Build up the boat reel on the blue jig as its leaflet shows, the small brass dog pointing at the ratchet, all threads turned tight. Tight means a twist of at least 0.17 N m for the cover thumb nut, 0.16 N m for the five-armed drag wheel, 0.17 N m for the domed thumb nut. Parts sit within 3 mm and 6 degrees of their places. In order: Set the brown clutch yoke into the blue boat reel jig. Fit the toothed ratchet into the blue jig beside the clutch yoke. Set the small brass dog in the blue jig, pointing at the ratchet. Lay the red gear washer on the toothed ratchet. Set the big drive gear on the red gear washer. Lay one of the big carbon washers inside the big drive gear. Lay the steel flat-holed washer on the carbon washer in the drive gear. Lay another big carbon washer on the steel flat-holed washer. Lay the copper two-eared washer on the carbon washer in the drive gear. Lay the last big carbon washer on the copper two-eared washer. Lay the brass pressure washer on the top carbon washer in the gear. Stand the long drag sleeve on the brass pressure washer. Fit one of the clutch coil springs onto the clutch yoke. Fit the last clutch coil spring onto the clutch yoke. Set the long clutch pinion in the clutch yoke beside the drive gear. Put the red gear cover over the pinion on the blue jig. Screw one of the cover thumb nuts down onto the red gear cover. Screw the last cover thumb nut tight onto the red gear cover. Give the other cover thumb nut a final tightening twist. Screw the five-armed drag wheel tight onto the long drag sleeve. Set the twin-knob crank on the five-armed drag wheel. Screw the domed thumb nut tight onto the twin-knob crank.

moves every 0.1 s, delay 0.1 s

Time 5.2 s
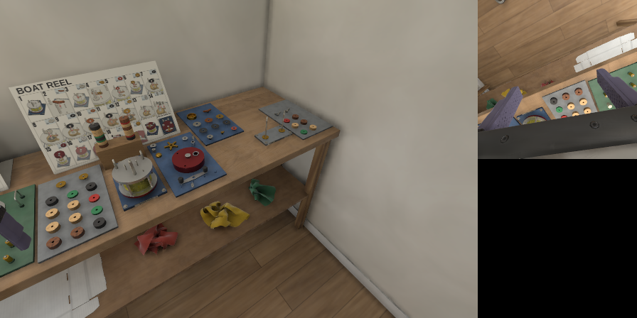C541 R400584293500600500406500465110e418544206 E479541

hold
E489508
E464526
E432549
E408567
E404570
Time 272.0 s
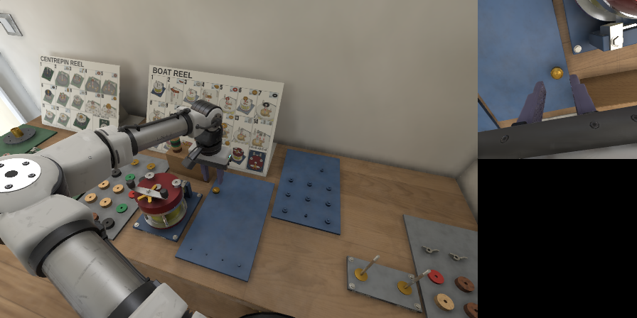C543 R481633370500600500405500532036e432554295 E518543

R502519502
R500510500
hold
hold
R500499500500499500500
hold
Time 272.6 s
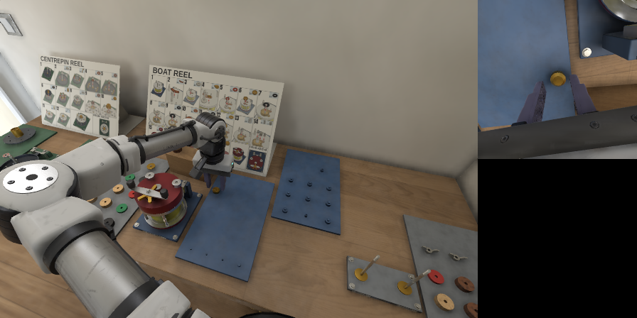C543 R482640370500600500403500525036e432560298 E518543

hold
R499505500e501499501
R499511500
R499513500
R500511501
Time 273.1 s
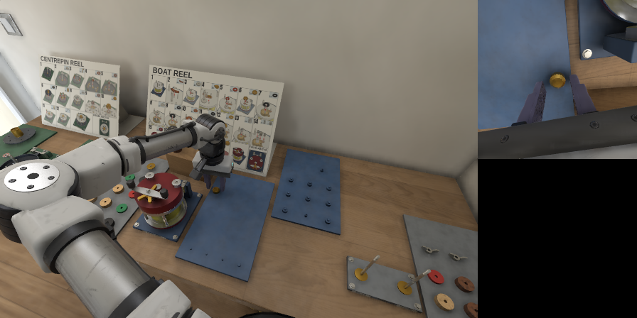C543 R482642370500600500403500524036e432560298 E518543

R500506500
R500502500
hold
hold
R500500500500500500464
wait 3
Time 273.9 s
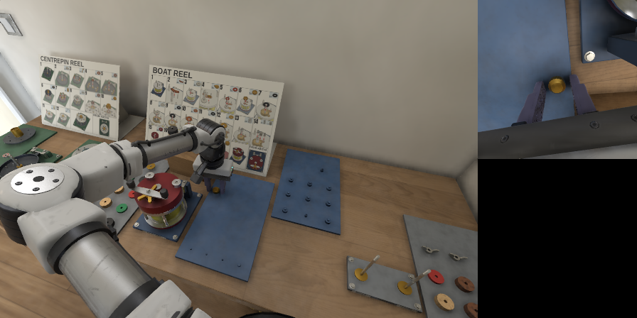C543 R482645370500600500403500524036e432562299 E518543

hold
hold
hold
hold
R500497500
R500491500
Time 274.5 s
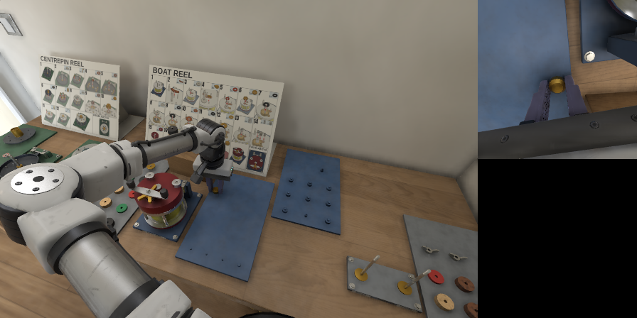C543 R482645370500600500403500524023e432562299 E518543

R500482499500497500500
R499474499500492500500e500484495
R497469498500485500500e500479493
R496467497500477500500e500478491
R495468495500471500500e500479490
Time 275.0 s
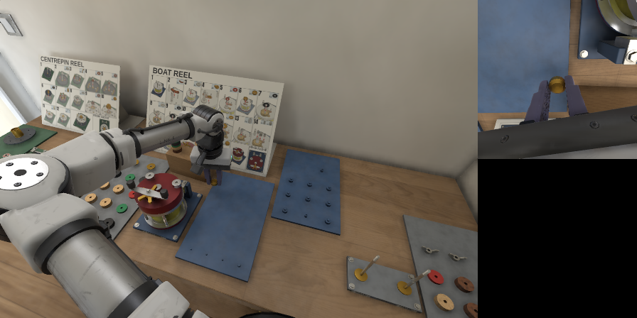C543 R481633370500600500400500507023e432556297 E518543

R494471495500469500500e500479489
R492473494499468499500e497488488
R490474493499468499500e494496487
R488476491500468500500e491501485
R487477490500468500500e491501485
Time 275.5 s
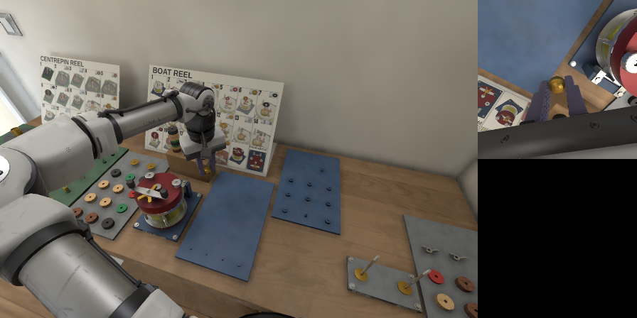C543 R477618367500600500413500450023e431547290 E518543

R486478489499467500500e493496484
R485480488499467500500e492501484
R483482487500468500500e492500482
R481483486500468500500e493495480
R480485485499468500500e492501481
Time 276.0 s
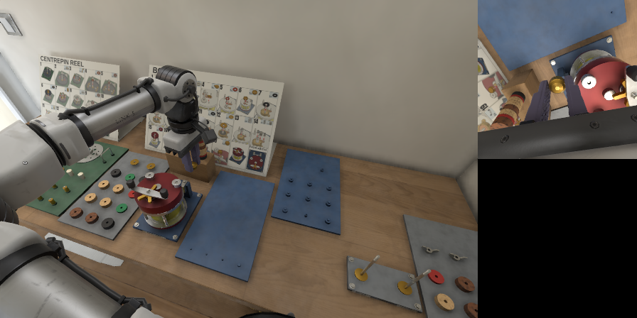C543 R468607360500600500458500409023e426547281 E518543

R480488484499467500500e492502480
R479491484500467500500e494495477
R478492484500468500500e497488476
R477495483500468500500e496493476
R477498482499468500500e492507477
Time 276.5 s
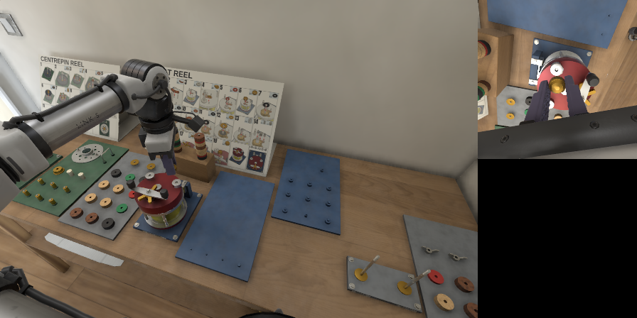C543 R457601352500600500517500402023e423545269 E518543

R475503481499471500500e492510477
R474508481500476500500e494507475
R478512484500483501500
R486514490500491501500
R494511496
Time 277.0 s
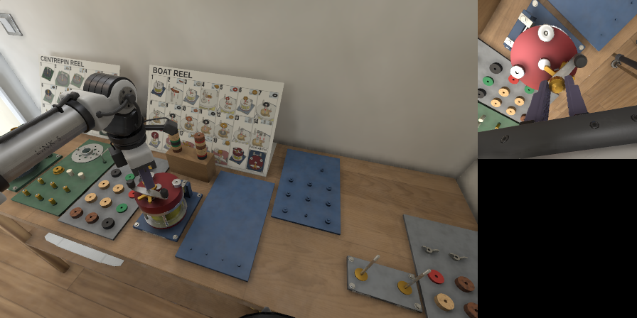C543 R444604343500600500558500418023e419548257 E518543

hold
R500501500500500500500
hold
R500500500
R500501500
R501505500
R501507500
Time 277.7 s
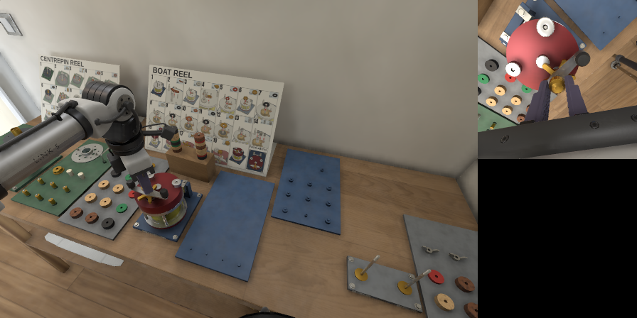C543 R443607342500600500559500419023e419549255 E518543

R500508501
R500506500
hold
R500501500
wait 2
R500501500500524500500e498506500
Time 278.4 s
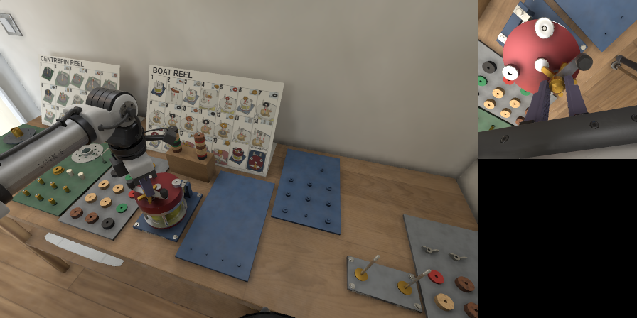C543 R444610342500600500559500419023e418550255 E518543

R500501500500548500500
R500501500500557500500e497512501
R500501500500558500500
R500501500500559500500e497513501
R500501500500558500500
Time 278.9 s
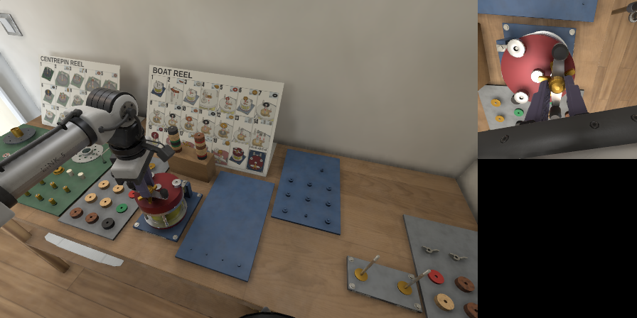C543 R444610342500600500486500401023e417556256 E518543

R500501500500558500500e498512502
R499501500500558500500
R499501499500558500500e498512500
R499501499500558500500
R499501499500558500500e499509501
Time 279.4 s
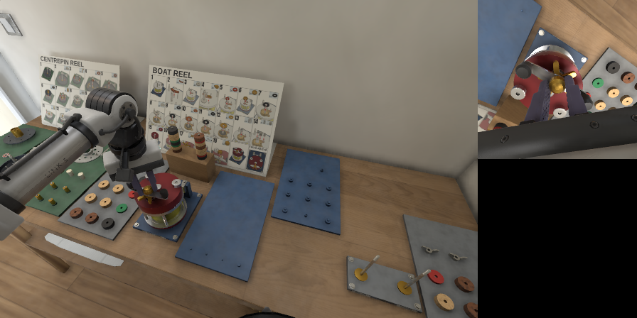C543 R444610342500600500406500467023e416562257 E518543

R499501499500558500500
R499501499500558500500e499509501
R499501499500558500500e500497498
R499501500500558500500e501489498
R499501500500558500500
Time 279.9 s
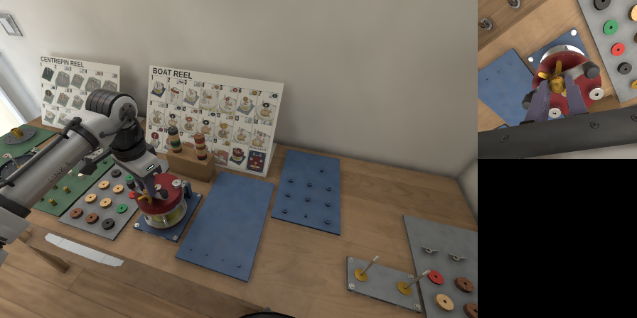C543 R444610342500600501427500568023e416566257 E518543

R499501499500558501500e500505502
R499501499500557501500
R499500500500557500500e500496498
R499500500500558500500e501489498
R499500500500558500500e500497499
